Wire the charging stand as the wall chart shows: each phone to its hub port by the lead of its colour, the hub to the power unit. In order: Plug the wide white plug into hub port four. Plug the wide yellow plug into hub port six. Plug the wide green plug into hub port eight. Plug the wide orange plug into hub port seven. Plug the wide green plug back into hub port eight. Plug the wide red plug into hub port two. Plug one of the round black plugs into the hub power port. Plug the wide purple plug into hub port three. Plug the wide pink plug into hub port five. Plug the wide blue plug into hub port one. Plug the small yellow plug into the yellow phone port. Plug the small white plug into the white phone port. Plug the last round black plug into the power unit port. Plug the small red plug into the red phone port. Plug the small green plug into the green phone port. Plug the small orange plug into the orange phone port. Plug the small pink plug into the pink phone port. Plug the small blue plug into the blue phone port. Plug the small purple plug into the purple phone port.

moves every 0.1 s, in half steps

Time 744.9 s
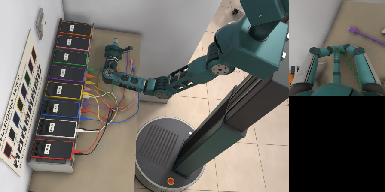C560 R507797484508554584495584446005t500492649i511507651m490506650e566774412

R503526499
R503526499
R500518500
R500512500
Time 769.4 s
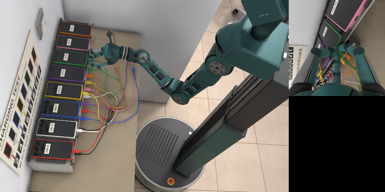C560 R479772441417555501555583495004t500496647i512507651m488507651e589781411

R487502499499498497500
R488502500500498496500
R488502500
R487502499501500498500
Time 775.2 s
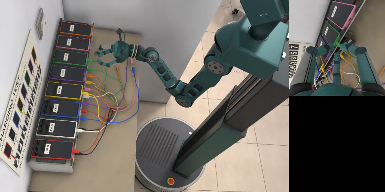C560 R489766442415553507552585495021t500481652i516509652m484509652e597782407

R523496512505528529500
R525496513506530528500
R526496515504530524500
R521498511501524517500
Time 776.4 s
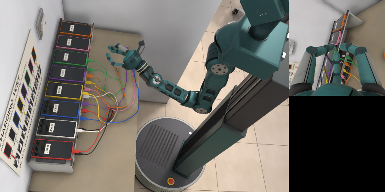C560 R503764449418523553514597480021t500481652i516509652m484509652e616781400

R544526509489544502500
R544546505485544493500
R539566499484546485500
R528586494481548474500
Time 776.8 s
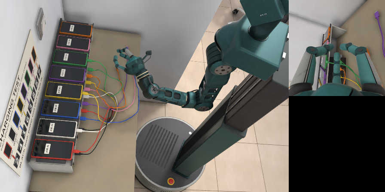C560 R513774451440532573509594467021t500481652i516509652m484509652e614781404

R514594490477548469500
R501586487479542470500
R495572492482532476500
R495556508490516486500
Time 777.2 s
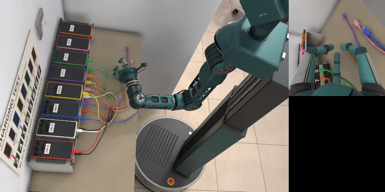C560 R515792449472552581515586451021t500481652i516509652m484509652e600782403

R496540517
R499520513
hold
hold
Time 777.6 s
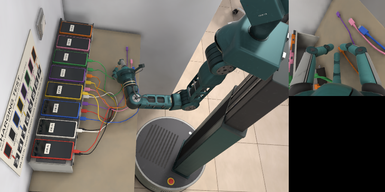C560 R515798451475554581516584449021t500481652i516509652m484509652e598782403

hold
hold
hold
R510506511
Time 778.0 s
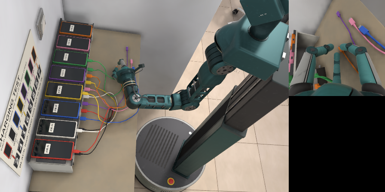C560 R515798451475554580516584449021t500481652i516509652m484509652e598782403

R519512519
R511514519
R502510516
R497508508
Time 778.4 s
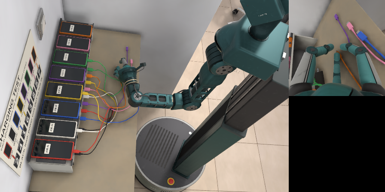C560 R517800455475554580516584449021t500481652i516509652m484509652e600782403

R497506501
R497504498
R496504500
R494502498
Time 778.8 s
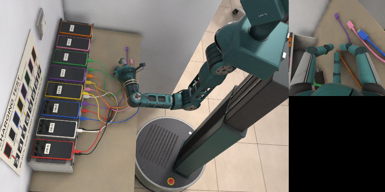C560 R516801455475554581516584449019t500481652i516509652m486508651e600782403

R492500497m497502502
R492502497m496502502
R492502497
R492504497m495503502
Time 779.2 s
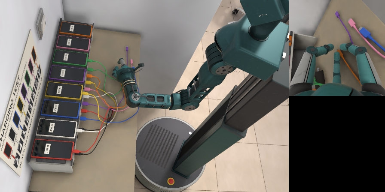C560 R515801454475554581516584449019t500481652i516509652m486508652e598782403

R491504496
R489506498
R491506499m494503502
R496508500m494504503
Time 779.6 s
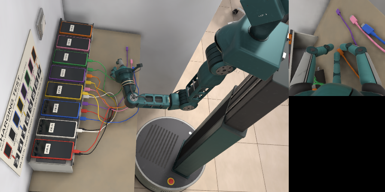C560 R513801454474553581516585449020t500481652i516509652m485509652e596782403

R497508501498500499500
hold
R498500499m502499499
Rm503498498
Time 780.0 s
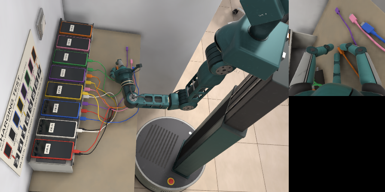C560 R512802454475554580516584448023t500481652i516509652m481511654e596782403

hold
Rm502499499
hold
R499498502
R497496501
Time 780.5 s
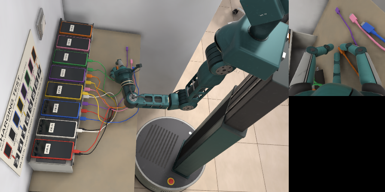C560 R512802454475554580516584448021t500481652i516509652m484509652e596782403

R494496498
R492498497
R492498497
R494498498
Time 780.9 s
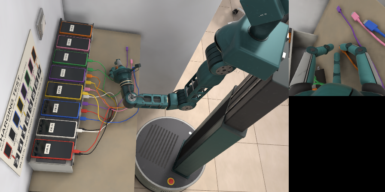C560 R511801453475554580516584448021t500481652i516509652m484509652e594782403

R494500498
R494502498
R494500498
R494500498
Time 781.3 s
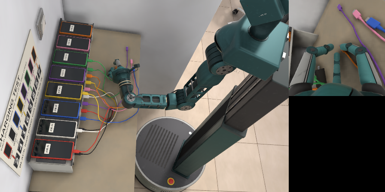C560 R509802453475554580516584449021t500481652i516509652m484509652e593782403

R492500497
R492500497
R494500498
R494500498
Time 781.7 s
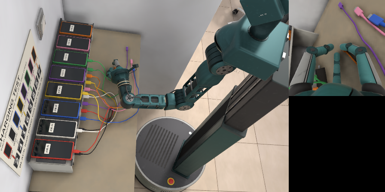C560 R508802452475554580516584449021t500481652i516509652m484509652e591782402

hold
hold
hold
R503500499
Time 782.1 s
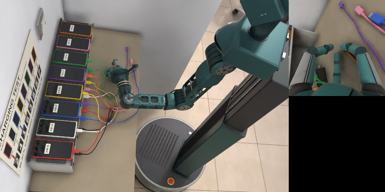C560 R508802452475554580516584448021t500481652i516509652m484509652e591782402

R507500500
R509500501
R506502502
R505502503
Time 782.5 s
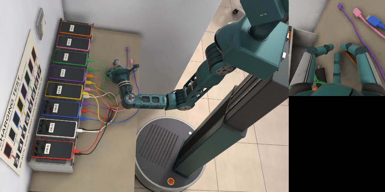C560 R509802452475554580516584448021t500481652i516509652m484509652e592782403

R503502502
hold
hold
R501500498t500503500i498499500m503499500
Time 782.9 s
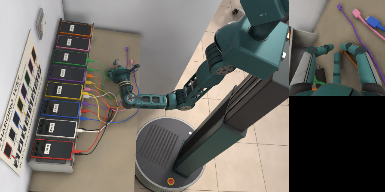C560 R509802453475554580516584448021t500481652i516509652m484509652e593782403

R500502496t500505500i496498500m504498500
Rt500505500m504498500
R501502498t500501500i498499500m501499500
R501502498t500503499i496497498m505497498
